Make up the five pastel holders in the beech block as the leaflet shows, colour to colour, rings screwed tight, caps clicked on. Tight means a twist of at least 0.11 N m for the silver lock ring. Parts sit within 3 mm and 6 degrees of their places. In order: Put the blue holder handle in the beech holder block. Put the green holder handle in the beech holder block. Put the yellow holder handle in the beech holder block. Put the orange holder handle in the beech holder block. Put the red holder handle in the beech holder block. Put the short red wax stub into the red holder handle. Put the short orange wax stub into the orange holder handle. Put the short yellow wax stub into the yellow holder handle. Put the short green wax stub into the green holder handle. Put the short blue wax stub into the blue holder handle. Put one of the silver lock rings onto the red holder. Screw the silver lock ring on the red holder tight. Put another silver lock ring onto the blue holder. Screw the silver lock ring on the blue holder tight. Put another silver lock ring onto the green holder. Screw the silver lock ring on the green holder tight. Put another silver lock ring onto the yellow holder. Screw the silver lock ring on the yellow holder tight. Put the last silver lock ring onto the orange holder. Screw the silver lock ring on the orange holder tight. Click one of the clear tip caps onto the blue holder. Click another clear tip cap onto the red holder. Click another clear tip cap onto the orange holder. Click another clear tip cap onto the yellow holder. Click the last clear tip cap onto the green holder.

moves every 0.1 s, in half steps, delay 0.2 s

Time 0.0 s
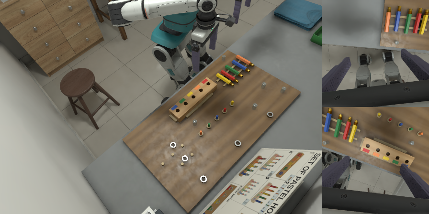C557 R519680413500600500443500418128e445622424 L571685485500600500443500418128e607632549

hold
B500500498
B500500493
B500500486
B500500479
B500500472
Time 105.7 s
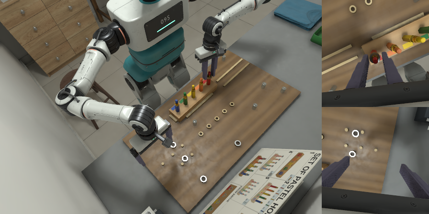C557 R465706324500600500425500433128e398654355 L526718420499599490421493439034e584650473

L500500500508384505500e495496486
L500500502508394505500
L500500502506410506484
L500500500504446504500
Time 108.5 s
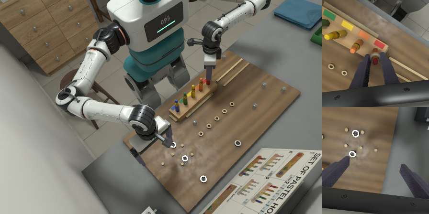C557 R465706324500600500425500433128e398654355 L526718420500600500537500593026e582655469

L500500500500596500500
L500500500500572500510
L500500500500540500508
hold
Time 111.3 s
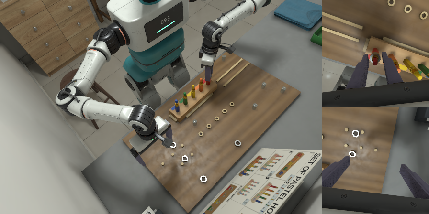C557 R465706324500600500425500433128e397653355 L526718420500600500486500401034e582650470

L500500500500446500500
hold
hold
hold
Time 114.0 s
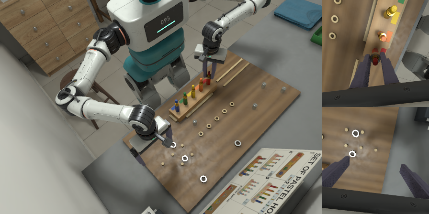C557 R465706324500600500425500433128e398654355 L526718420500600500412500548025e583652469

L498500500500618500500e502500502
L500500500500618500500
L500500500500618500500
L500500500500618502500
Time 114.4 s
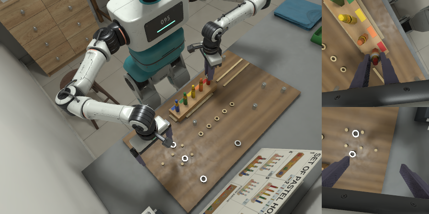C557 R465706324500600500425500433128e398654355 L526718420500600500483500599025e582654469

L500500500500618502500e500500502
L498500500500614500500
L498500500500596500500
L498500500500572500510
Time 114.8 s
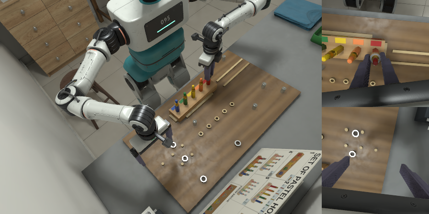C557 R465706324500600500425500433128e397654355 L526718420500600500566500575025e583655469

L500500500500540500509
hold
L500500500500502502500
L500500500500492502500
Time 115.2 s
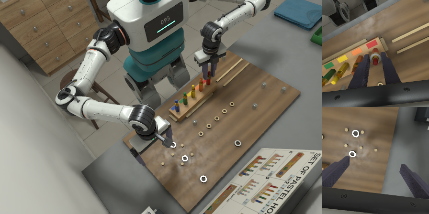C557 R465706324500600500425500433128e397654355 L526718420500600500592500539035e582655469

L500500500500450500500
L500500500500406500500e498494498
L500500500500386500500
L500500502500382500500
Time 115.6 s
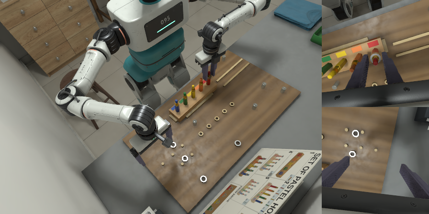C557 R465706324500600500425500433128e398654355 L526718420500600500572500569034e582655469

L500502502500382500500
L500500500500384500500e498492498
L500500500500384500500
L500500498500382500500
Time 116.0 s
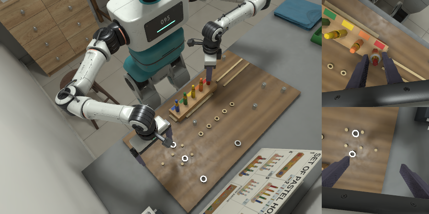C557 R465706324500600500425500433128e397654355 L526718420500600500502500600034e583655469

L500500500500382500500
L500500500500384500500e500490500
L500500500500384502500
L500500500500382502500
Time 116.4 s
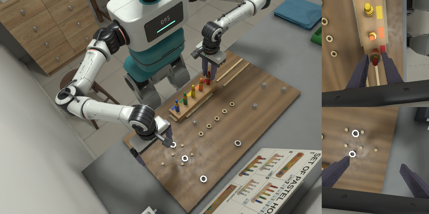C557 R465706324500600500425500433128e397654355 L526718420500600499424501565034e583654469

L500500500500382500500
L500500500502382500500
L500500500500384502500e500492502
L500500500500384500500
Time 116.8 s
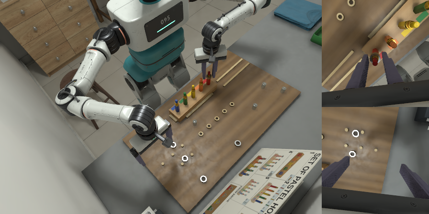C557 R465706324500600500425500433128e397654355 L526718420500600499402500482034e583653469

L500498500500382500500
L500500500500384502500
L500500500500394502500e500494502
L500500500500410500484
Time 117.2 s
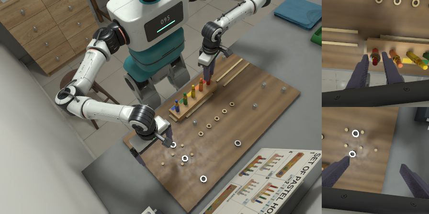C557 R465706324500600500425500433128e397654355 L526718420500600500462500408034e583652469

L500500500500446500500
L500500500500480500500
L500500500
hold
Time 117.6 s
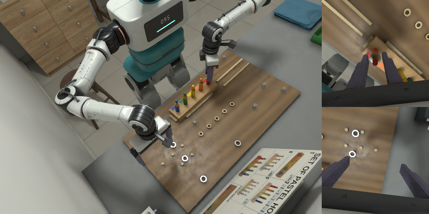C557 R465706324500600500425500433128e397653355 L526718420500600500504500400034e582651469

hold
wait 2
L500500500500546500504
L500500500500592500500
L500500500500608500500e500502500
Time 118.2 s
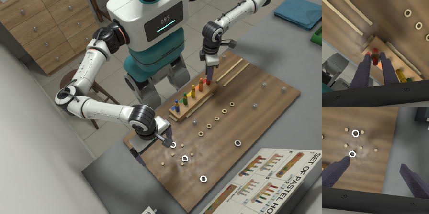C557 R465706324500600500425500433128e397653355 L526718420500600500500500400026e582651469

Re500506500 L500500500500608500500
L500500500500608500500
L500500500500608500500
L500500500500608500500e502500502
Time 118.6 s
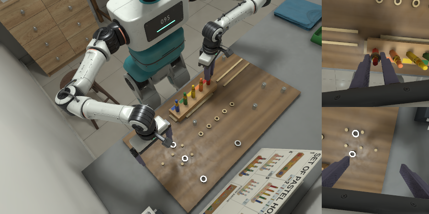C557 R465706324500600500425500433128e398654355 L526718420500600500428500431026e583652469

L500500500500608500500
L500500500500608500500
L500500500500610500500
L500502500498610500500e500498502
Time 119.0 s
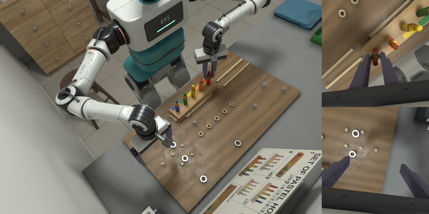C557 R465706324500600500425500433128e398654355 L526718420500600500400500505026e583653469

L500502500498608500500
L500500500500608500500
L500502500500608498500
L498502500500608498500
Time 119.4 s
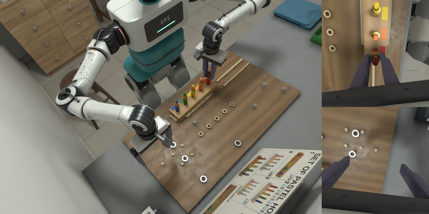C557 R465706324500600500425500433128e398654355 L526718420500600500436500577026e583653470

L500502500500608500500
L500502500500610500500e500502500
L500502500500608500500
L500502500500608500500
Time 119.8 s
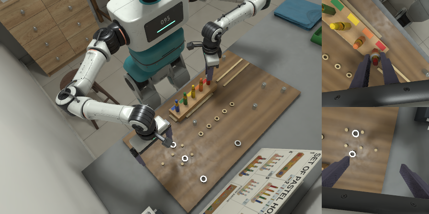C557 R465706324500600500425500433128e398654355 L526718420500600500503500600026e582655469

L500502500500606500500
L500502500500596500500e500500500
L500502500500584500500
L500502500500566502500
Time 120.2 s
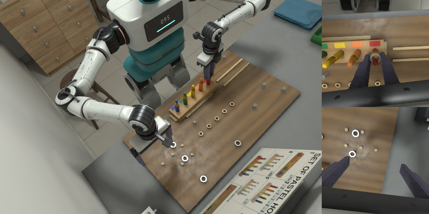C557 R465706324500600500425500433128e397654355 L526718420500600500580500560026e582655469

L500500500500552502500
L500500500500546500500
L498500500500544500500
L498500500500544500500
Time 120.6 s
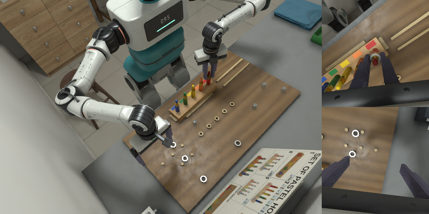C557 R465706324500600500425500433128e397653355 L526718420500600500598500520026e583655469

L500500500500544500500
L500500500500536500500
L500500500500524502500
hold
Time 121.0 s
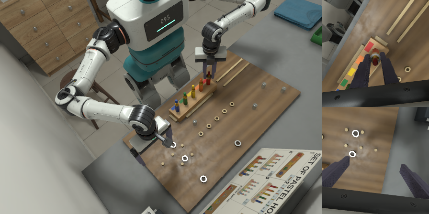C557 R465706324500600500425500433128e397653355 L526718420500600500599500487026e582656469

L500500500500504500500
hold
hold
L500500500500502500510
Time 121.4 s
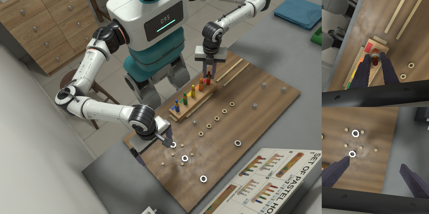C557 R465706324500600500425500433128e397653355 L526718420500600500597500478026e583656469

hold
hold
hold
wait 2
R510506495500502500460 L500490500
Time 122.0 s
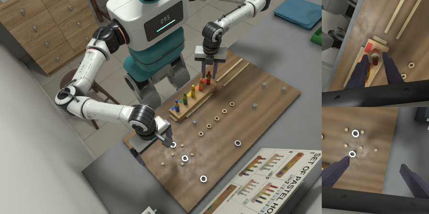C557 R465706324500600500425500433128e397653355 L526718420500600500597500477036e582656469

R527516488498504498460 L500470500
R555532480494508496460 L506440502500494500500e500462504
R580548468492514495460 L516410505500484500500e503446514
R597558460490518495460 L537406509500466500500e508450529
